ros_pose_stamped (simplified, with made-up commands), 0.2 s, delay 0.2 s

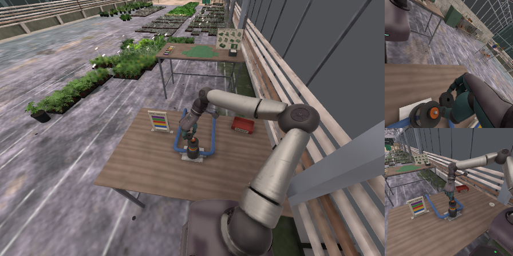R 446 212 227, 0 0 -100, -65 76 0, 21, tips 15 21 124, 15 70 125, 6 45 63, -10 43 56, -22 42 51. Base. Camera 21 160 777, 66 5 -75, 8 -100 0
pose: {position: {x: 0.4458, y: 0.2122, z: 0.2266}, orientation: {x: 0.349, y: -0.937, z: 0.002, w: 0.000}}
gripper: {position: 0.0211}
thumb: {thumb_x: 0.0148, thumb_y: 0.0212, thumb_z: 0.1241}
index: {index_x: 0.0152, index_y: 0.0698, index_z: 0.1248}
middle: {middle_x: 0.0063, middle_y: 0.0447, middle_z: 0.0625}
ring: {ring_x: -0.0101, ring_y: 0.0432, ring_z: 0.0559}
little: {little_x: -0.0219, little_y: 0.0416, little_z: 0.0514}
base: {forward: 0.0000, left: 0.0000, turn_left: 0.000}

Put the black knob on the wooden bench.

pose: {position: {x: 0.3884, y: 0.2748, z: 0.1756}, orientation: {x: 0.180, y: -0.984, z: 0.000, w: 0.001}}
gripper: {position: 0.0057}
thumb: {thumb_x: 0.0168, thumb_y: 0.0424, thumb_z: 0.1191}
index: {index_x: 0.0177, index_y: 0.0500, index_z: 0.1191}
middle: {middle_x: 0.0063, middle_y: 0.0448, middle_z: 0.0625}
ring: {ring_x: -0.0102, ring_y: 0.0435, ring_z: 0.0557}
little: {little_x: -0.0213, little_y: 0.0408, little_z: 0.0517}
base: {forward: -0.0001, left: 0.0001, turn_left: 0.000}
